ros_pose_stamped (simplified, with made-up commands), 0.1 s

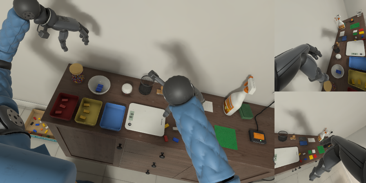R 549 36 449, 0 0 -100, 100 0 0, 96, tips 17 -13 122, 29 106 123, 6 107 125, -18 107 121. L 381 476 433, 9 -1 -100, -100 2 -9, 66, tips 17 -5 124, 27 -87 125, 6 -88 125, -16 -88 121. Camera 177 -103 1003, 42 39 -82, 81 -58 14
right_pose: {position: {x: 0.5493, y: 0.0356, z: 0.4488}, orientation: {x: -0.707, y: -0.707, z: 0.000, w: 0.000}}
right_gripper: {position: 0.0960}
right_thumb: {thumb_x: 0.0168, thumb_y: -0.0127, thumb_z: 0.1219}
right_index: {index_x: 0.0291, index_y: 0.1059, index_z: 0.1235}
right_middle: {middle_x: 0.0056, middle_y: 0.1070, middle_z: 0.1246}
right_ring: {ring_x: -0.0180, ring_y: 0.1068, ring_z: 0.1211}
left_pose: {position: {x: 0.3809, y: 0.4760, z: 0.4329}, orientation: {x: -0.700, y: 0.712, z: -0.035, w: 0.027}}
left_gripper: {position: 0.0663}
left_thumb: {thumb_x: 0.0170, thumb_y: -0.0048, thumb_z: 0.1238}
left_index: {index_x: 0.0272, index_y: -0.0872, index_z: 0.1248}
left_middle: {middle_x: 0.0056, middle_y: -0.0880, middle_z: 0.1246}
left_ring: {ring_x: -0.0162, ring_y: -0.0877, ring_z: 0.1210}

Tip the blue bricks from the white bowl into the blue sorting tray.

right_pose: {position: {x: 0.5485, y: 0.0351, z: 0.4494}, orientation: {x: -0.707, y: -0.707, z: 0.000, w: 0.000}}
left_pose: {position: {x: 0.3852, y: 0.4805, z: 0.3805}, orientation: {x: -0.696, y: 0.715, z: -0.053, w: 0.047}}
left_gripper: {position: 0.0587}
left_thumb: {thumb_x: 0.0170, thumb_y: -0.0058, thumb_z: 0.1238}
left_index: {index_x: 0.0272, index_y: -0.0862, index_z: 0.1248}
left_middle: {middle_x: 0.0056, middle_y: -0.0870, middle_z: 0.1246}
left_ring: {ring_x: -0.0162, ring_y: -0.0827, ring_z: 0.1211}
